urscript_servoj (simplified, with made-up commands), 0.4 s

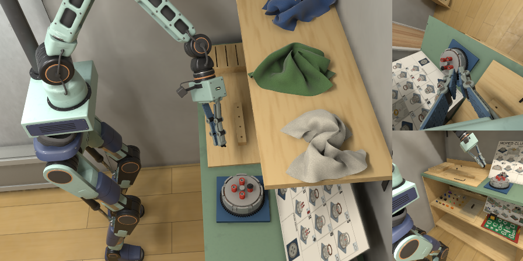R joints -15 31 -32 111 -40 34 -19, 508 -258 1024, 11 -63 -77, -61 57 -55, 7. Torso joints 398. Base. Camera 476 -1106 2109, -2 63 -77, 99 -8 -9
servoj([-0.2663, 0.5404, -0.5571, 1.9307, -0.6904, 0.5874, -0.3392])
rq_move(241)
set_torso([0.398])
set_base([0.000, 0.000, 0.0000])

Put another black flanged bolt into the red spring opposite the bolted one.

servoj([0.0397, 0.7743, -0.3721, 1.6059, -0.7499, 0.7729, -1.0694])
rq_move(255)
